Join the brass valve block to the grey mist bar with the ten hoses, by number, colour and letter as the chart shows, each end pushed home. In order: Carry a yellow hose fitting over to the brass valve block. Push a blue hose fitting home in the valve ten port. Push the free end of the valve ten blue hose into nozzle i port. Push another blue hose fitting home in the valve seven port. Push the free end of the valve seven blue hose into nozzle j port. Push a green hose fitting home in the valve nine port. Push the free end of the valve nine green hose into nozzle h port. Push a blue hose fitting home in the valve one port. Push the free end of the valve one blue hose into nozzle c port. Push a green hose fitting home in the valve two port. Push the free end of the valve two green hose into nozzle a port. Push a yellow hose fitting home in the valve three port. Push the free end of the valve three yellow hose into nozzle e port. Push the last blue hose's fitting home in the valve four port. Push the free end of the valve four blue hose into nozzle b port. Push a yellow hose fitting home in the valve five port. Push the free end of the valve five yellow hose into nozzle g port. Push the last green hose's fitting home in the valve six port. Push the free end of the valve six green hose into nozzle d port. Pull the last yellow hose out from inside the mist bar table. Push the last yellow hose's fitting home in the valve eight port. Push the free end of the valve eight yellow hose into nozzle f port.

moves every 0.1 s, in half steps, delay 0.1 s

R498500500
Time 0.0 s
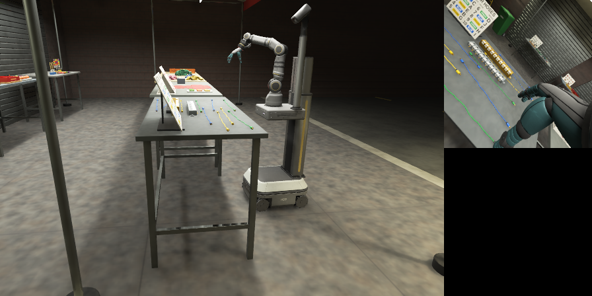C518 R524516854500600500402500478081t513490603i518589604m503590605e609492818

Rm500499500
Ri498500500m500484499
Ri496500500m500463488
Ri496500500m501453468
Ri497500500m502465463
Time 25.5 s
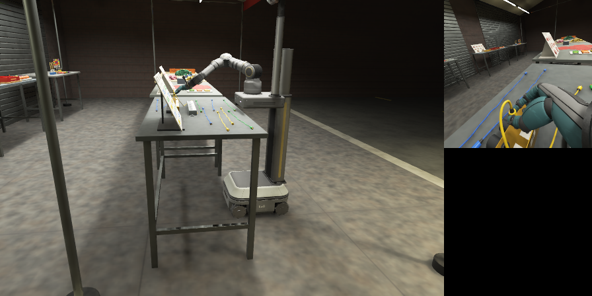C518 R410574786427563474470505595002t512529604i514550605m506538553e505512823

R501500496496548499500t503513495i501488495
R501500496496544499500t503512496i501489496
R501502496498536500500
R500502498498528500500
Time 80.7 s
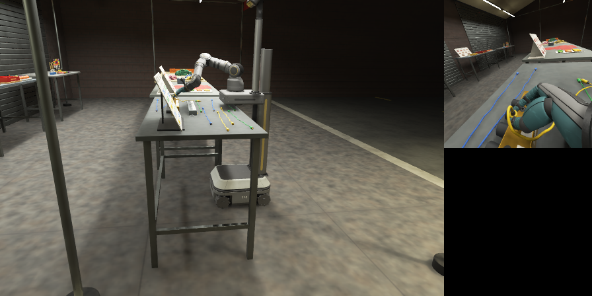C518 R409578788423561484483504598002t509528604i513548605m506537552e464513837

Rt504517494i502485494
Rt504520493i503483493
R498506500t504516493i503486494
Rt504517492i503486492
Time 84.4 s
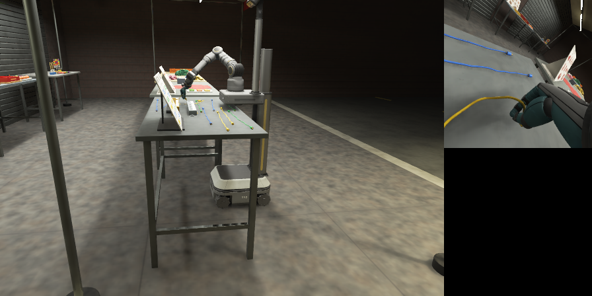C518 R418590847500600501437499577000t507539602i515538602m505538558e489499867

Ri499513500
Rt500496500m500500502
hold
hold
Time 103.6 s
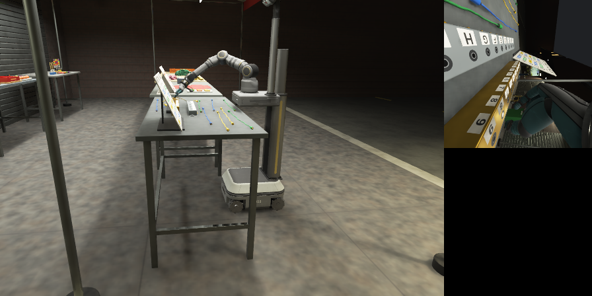C518 R411578789437573474515478404014t512520605i513558605m505536562e500507838

R517432507
R512444504i500499500
R506464503
hold
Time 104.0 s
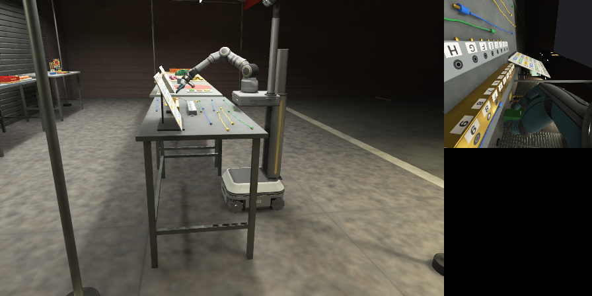C518 R414570790437573474515478404014t512521605i512558605m505536562e504500839

R500494500
hold
hold
hold
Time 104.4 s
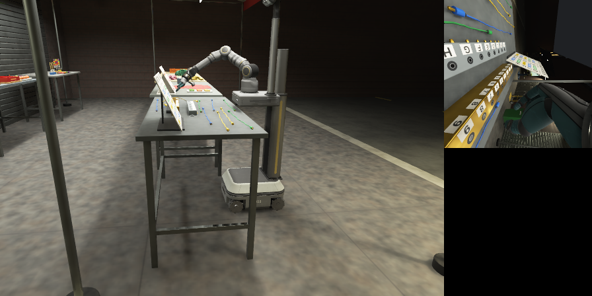C518 R414567790437573474515478404014t512521605i513558605m505536562e505499838

B501497500
B505488500
B509476500
B514463500
B518453500
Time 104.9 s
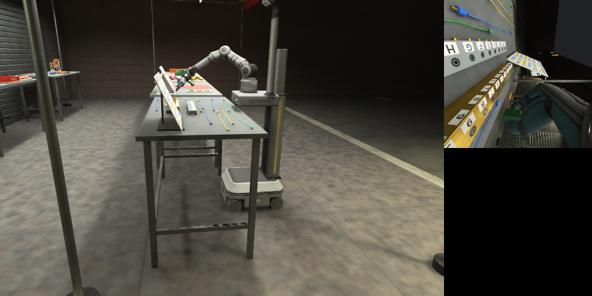C518 R413567792437573474515479404014t512521605i513558605m505536562e502499842

B522444500
B524439500
B525436500
B525436500
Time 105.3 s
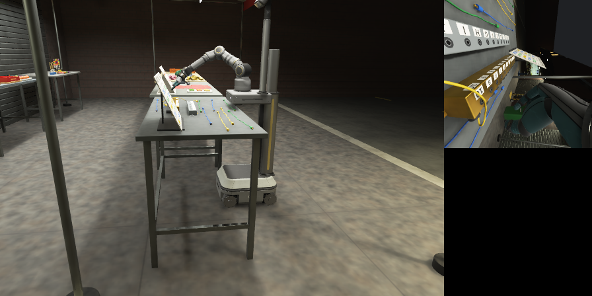C518 R400567813437573474515478404014t512521605i513558605m505536562e491499862

B523439500
B521445500
B518453500
B515462500
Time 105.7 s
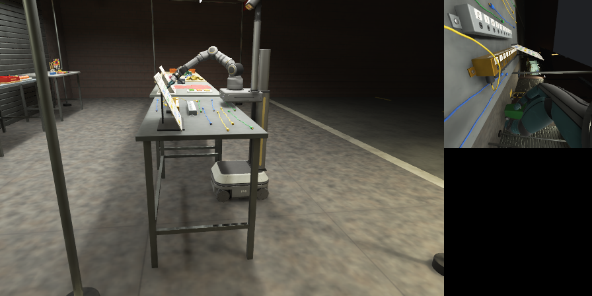C518 R388567834437573473515478404014t512521605i513558605m505536562e478499885

B510474500
B505487500
hold
hold
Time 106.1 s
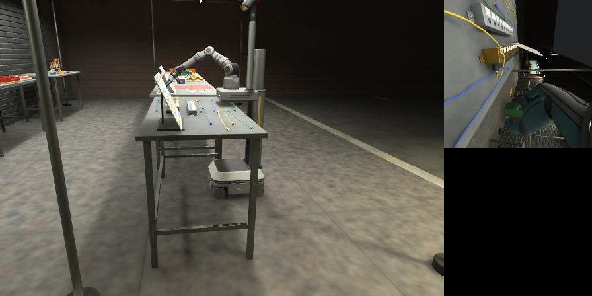C518 R381567847437573473515478404014t512521605i513558605m505536562e471499895

hold
hold
hold
hold
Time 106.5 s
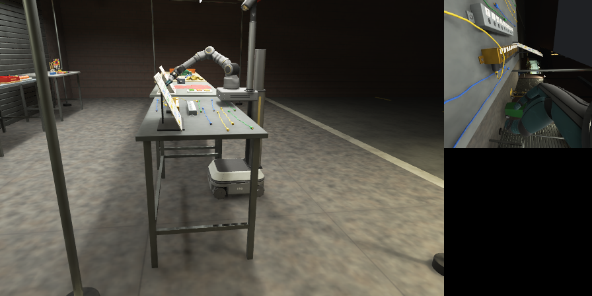C518 R381567847437573474515478404014t512521605i513558605m505536562e471499895

R508492503
R519486507500500498500
R552484520496506489500
R580490532491512478500
R591500538487520466500
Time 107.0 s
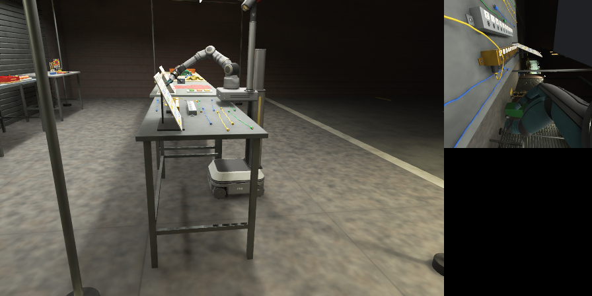C518 R383566848438574474515478404014t512521605i513558605m505536562e474497896

R584508535483524453500e550466518
R570514531480528446500e535478511
R561516527476530442500e526488512
R557518527477530440500e523492511
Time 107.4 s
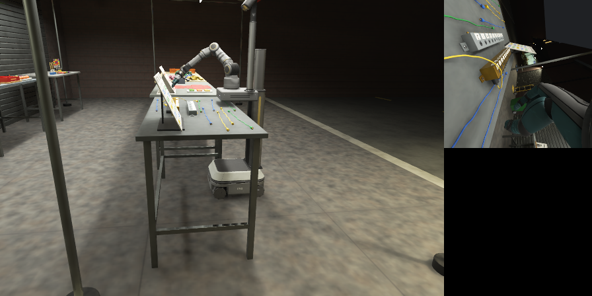C518 R397567853451583474498469405014t512521605i513558605m505536562e482491899

R555518524477530440500
R555520524479530440500
R555522526479530440500e517496511
R555522526479532440500e514500512
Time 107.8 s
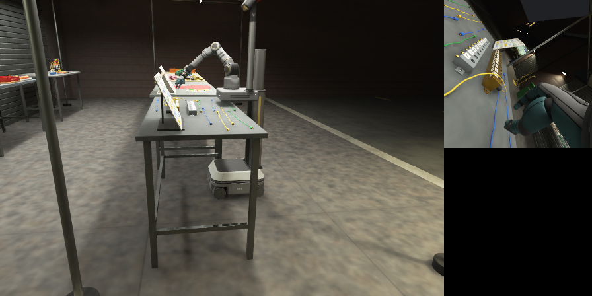C518 R405569857472591470475463410014t512521605i513558605m505536562e485489900

R555524526477532440500e515506519
R553524526477532440500e515508519
R555526526477530440500
R553528526477530440500
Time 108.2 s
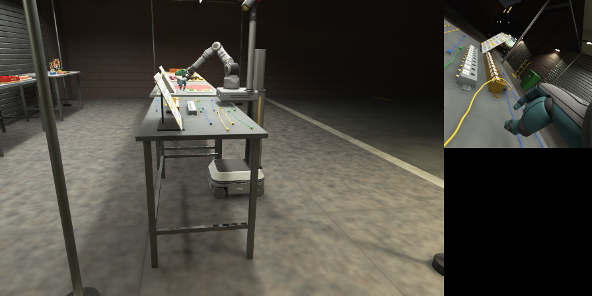C518 R415573861498592461447466423014t512521605i513558605m505536562e487489903

R555528526478530442500e511512520
R555530526479532440500e511514520
R557532527479532440500e514518526
R562540530479530440500e516522529
